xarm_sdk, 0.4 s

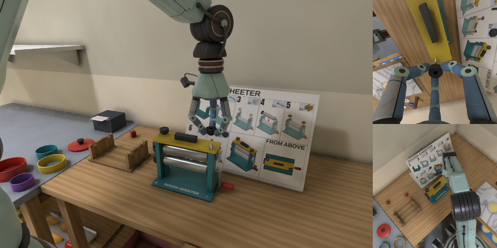R 369 -270 213, 0 -3 -100, 63 -77 2, 25, tips 0 -19 146, 19 11 146, -18 10 146. Base. Camera -133 -422 448, 84 37 -39, 40 -92 -2
arm.set_servo_cartesian([369.3, -270.3, 213.0, 178.9, 1.0, 39.3])
arm.set_gripper_position(150)
arm.move_thumb(0.0, -19.1, 146.2)
arm.move_index(18.6, 11.4, 145.7)
arm.move_middle(-17.9, 10.2, 146.1)
base.move(0.0, 0.0, 0.0)

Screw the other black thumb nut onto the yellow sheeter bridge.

arm.set_servo_cartesian([369.6, -272.7, 203.3, 179.4, 1.1, 39.3])
arm.set_gripper_position(62)
arm.move_thumb(0.0, -10.9, 142.3)
arm.move_index(8.6, 5.4, 141.7)
arm.move_middle(-7.4, 4.9, 141.2)
